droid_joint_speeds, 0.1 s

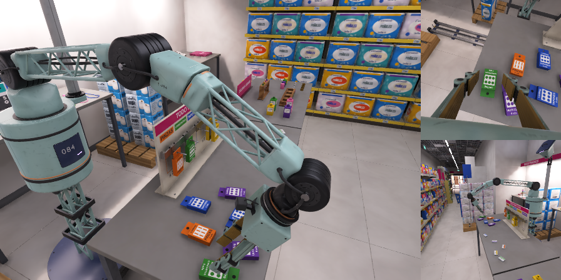R joints 7 78 43 -9 90 166, 917 -163 962, -52 -8 -85, -16 99 0, 74. Torso joints 340. Base. Camera 1067 -562 1574, -36 79 -50, 91 41 -1

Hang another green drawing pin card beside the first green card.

[-0.01, 0.03, -0.03, 0.00, 0.00, 0.01, 0.58, 0.000, 0.000, 0.000, 0.00]
